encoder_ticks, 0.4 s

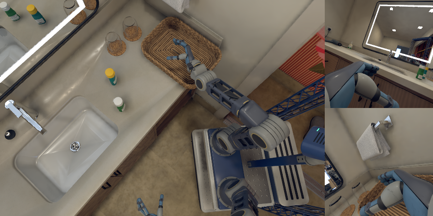R joints 62 -12 5 129 16 -19 67, 475 -524 1018, 88 -41 -22, -41 -91 5, 77, tips 13 -5 105, 18 84 105, 3 85 105, -10 85 102. L joints 31 16 5 132 102 80 -79, 624 109 878, 12 -97 -22, -96 -5 -27, 81, tips 13 10 103, 18 -89 104, 3 -89 105, -11 -90 102. Torso joints 252. Camera 567 10 1934, -2 -28 -96, -100 9 0
2757,1908,2110,3516,2227,1830,2812,77,13,-5,105,18,84,105,3,85,105,-10,85,102,2404,2226,2107,3546,3212,2955,1146,81,13,10,103,18,-89,104,3,-89,105,-11,-90,102,252

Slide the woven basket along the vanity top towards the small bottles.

2717,2023,2089,3463,2218,1772,2843,66,13,1,105,18,79,106,3,81,105,-10,78,102,2404,2226,2107,3546,3212,2955,1146,81,13,10,103,18,-89,104,3,-89,105,-11,-90,102,252
